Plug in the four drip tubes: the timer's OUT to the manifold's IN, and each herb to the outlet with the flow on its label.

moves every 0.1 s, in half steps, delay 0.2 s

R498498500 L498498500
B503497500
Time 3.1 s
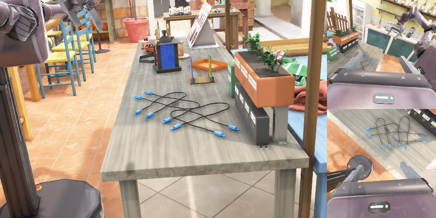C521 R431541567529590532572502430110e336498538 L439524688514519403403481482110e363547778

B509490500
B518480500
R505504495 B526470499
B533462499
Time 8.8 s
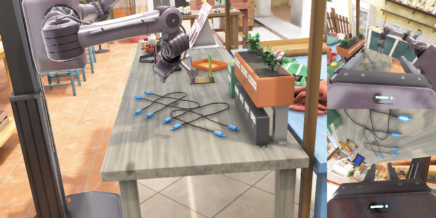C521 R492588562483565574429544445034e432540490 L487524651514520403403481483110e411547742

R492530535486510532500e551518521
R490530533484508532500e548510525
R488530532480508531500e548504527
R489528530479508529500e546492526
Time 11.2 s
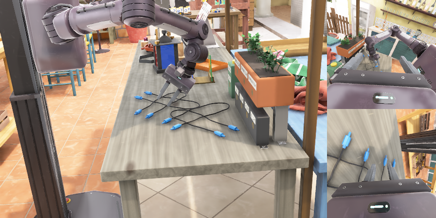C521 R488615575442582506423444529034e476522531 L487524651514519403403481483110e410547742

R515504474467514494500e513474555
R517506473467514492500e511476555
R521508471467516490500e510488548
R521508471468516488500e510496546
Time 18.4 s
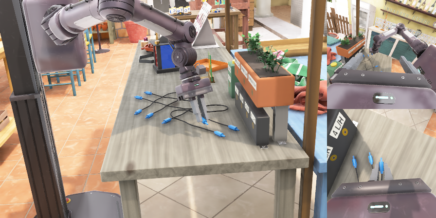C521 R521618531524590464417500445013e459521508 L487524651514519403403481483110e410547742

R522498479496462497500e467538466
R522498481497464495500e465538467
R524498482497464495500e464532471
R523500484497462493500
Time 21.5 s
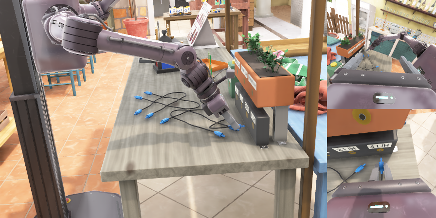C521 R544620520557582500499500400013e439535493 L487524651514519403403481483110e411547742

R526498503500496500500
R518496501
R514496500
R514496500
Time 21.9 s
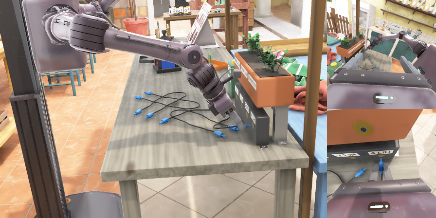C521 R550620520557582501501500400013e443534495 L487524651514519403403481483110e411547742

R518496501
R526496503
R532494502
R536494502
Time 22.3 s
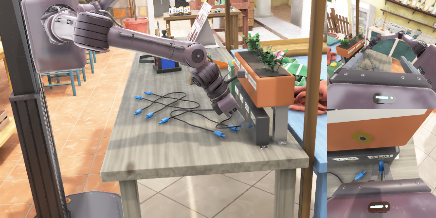C521 R552620520556583501501500400013e448534497 L486524651514519403403482483110e411547742

R534494502
hold
R532494502
hold
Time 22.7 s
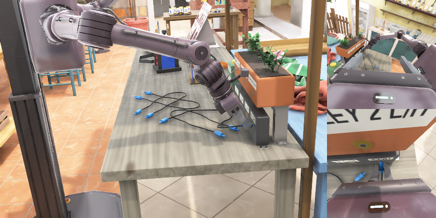C521 R553620520554584501502500400013e450533499 L486524651513519403403482483110e411547742

R532494502
hold
R536492502
R540488501
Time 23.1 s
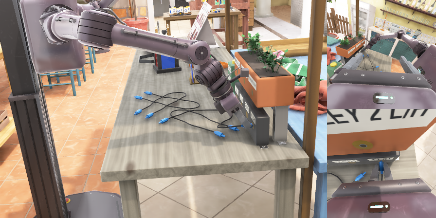C521 R553620520554584501501500400013e450533499 L486524651514519403403482483110e411547742

R540488501
R538488503
hold
hold
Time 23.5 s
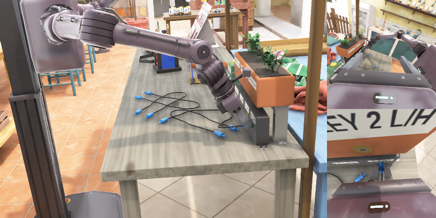C521 R554620520553585501502500400013e451533499 L486524651514519403403482483110e411547742

R514492502
R495496503
R491498505
hold
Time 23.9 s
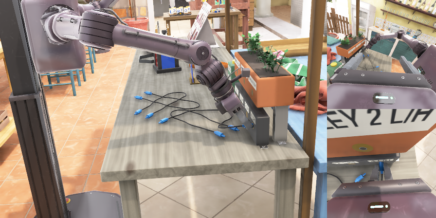C521 R554620520555583500501500400013e450534499 L487524651514519403403481483110e411547742

hold
hold
R496496501500500500500 B500500500
hold
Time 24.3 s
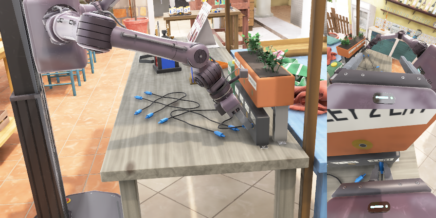C521 R554620520557582500501500400013e448534497 L487524651514520403403481483110e411547742

hold
hold
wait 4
R496496501500500500521
hold
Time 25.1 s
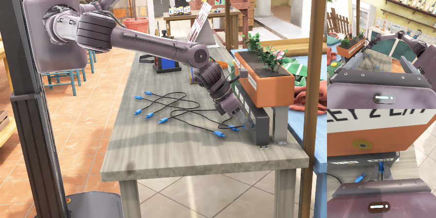C521 R554620520557582500501500400013e448534497 L487524651514520403403481483110e410547742

hold
hold
hold
hold
hold
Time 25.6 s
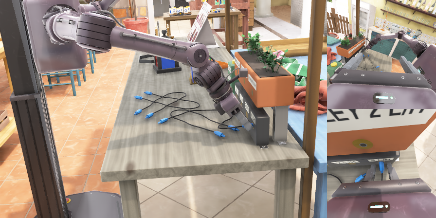C521 R554620520557582500501500400034e447534497 L487524651514519403403481483110e411547742

R487486504
R466466506
R459460513500508500500
R466468522500520500500
R476480530500530500500
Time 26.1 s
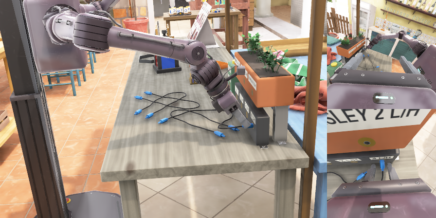C521 R549615521557582500500500400034e442534494 L487524651514519403403481483110e411547742

R482490533500536500500
R484496536500536500500
R483500538500536500500
R485500538500536500500
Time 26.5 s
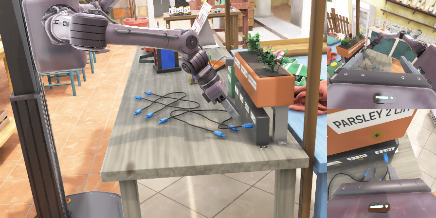C521 R545612527556582487477500403034e447533496 L487524651514519403403481483110e411547742

R487502538500536500500
R489504537500536500500e565486556
R491506539500536500500
R491508537500536500500
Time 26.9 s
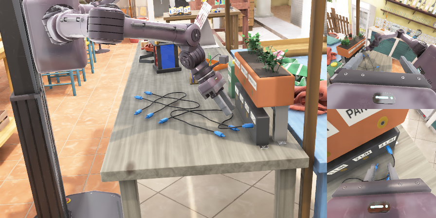C521 R542613536550582473452500412034e459530506 L487524651514519403403481483110e411547742

R489510537500536500500
R490512533500534500500e553502570
R491516529500532500500e546496571
R497518520500526500500e536492563
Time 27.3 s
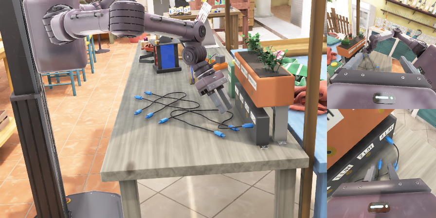C521 R540615544541582460430500429034e471530519 L487524651514519403403481483110e411547742

R501522506500516500500e524494547
R502516498500508500500e515500529
R498506498e508502514
Re503498507
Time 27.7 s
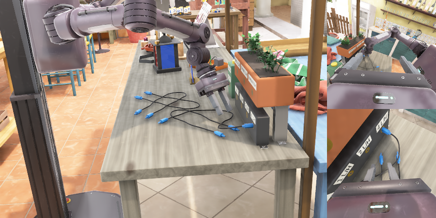C521 R540619547534582454420500441034e476528528 L487524652514519403403481483110e410547742

R498500500
hold
hold
hold
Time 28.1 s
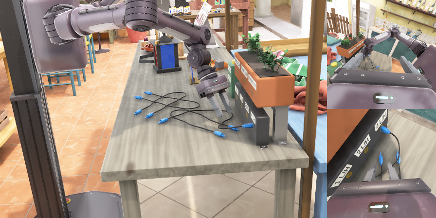C521 R540620547533582454419500442034e476528529 L487524651514519403403481483110e411547742

R498500498
R501508492500498500500
R506520487500494500500
R511528484500492498500
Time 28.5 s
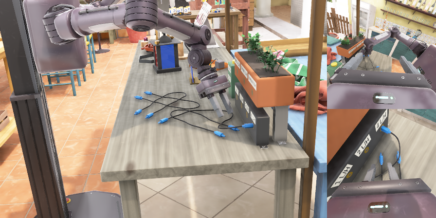C521 R541621547534582454419500441034e476528529 L487524651514519403403481483110e411547742

R511528482500492498500
R511526484500494500500
R509524485500496500500
R506518489
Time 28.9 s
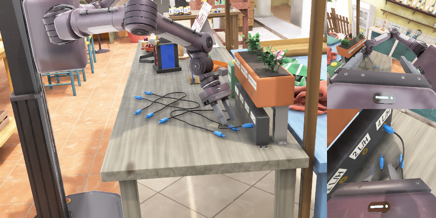C521 R544627543536582456423500437034e476531527 L487524651514519403403481483110e411547742

R504512490
hold
hold
hold
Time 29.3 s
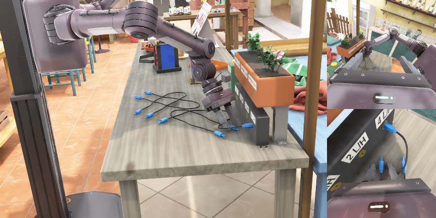C521 R545631541537582456423500436034e476533527 L487524651514519403403481483110e411547742

hold
hold
R498500500500500500466
hold
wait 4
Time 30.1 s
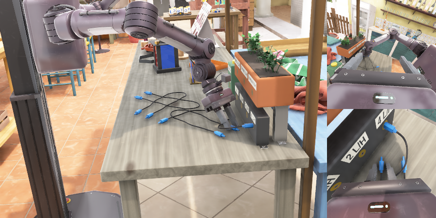C521 R545631541537582456423500436014e476533527 L487524651514519403403481483110e411547742

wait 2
R494484499500496500500
R490472500500490500500
R490474500500478500500
R492482501500470500500e473504455
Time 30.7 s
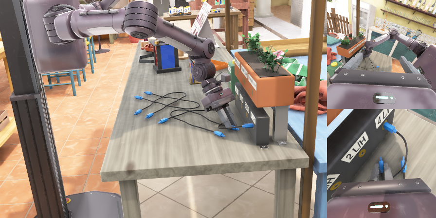C521 R545630541537582456424500435013e475532526 L487524651514519403403481483110e411547742

R494488499500466500500e468504452
R494490499500464500500e466500453
R496488501502464498500e466502453
R496488501502464498500e460508452
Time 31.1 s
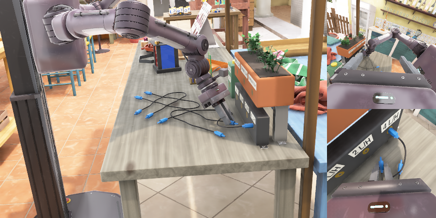C521 R543625541546582466442499419013e467531514 L487524651514519403403481483110e410547742

R496488501500464500500e459510458
R496488501500464500500e464508463
R496488501500464500500e459508466
R496488501500464500500e459514468
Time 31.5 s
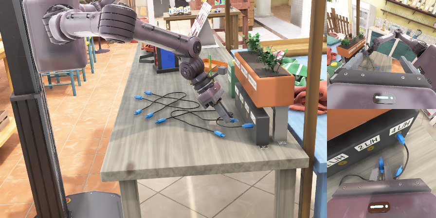C521 R542623542554582480466500406013e458532504 L487524651514519403403481483110e410547742

R498490502500466500500e468510476
R500490500500470500500
R508490501500480500500
R515492505500488498500
